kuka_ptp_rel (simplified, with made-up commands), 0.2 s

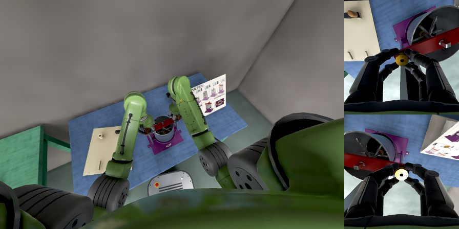R joints -13 -31 87 55 122 145 -163, 441 -118 268, 0 0 -100, 47 -88 0, 10, tips 18 -12 147, 18 14 147, -18 13 147, -18 -14 147. L joints -23 -40 89 63 59 -146 163, 393 65 267, 0 0 -100, -15 -99 0, 10, tips 18 13 147, 18 -13 147, -18 -13 147, -18 12 147. Torso joints 805. Base. Camera 98 -14 896, 50 -11 -86, -21 -98 0

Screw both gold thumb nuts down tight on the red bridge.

R: PTP_REL {A1 0.06, A2 -0.05, A3 0.00, A4 0.11, A5 -0.19, A6 0.28, A7 0.56}
R: GRIP(1.8)
R: SET_thumb({thumb_x 0.0, thumb_y 1.4, thumb_z 0.0})
R: SET_index({index_x 0.0, index_y -2.6, index_z 0.1})
R: SET_middle({middle_x 0.0, middle_y -2.7, middle_z 0.1})
R: SET_ring({ring_x 0.0, ring_y 2.6, ring_z 0.1})
L: PTP_REL {A1 -0.18, A2 -0.04, A3 -0.27, A4 0.50, A5 -0.21, A6 -0.08, A7 -0.96}
L: GRIP(1.6)
L: SET_thumb({thumb_x 0.0, thumb_y -3.0, thumb_z 0.1})
L: SET_index({index_x 0.0, index_y 2.7, index_z 0.1})
L: SET_middle({middle_x 0.0, middle_y 3.4, middle_z 0.1})
L: SET_ring({ring_x 0.0, ring_y -3.8, ring_z 0.2})
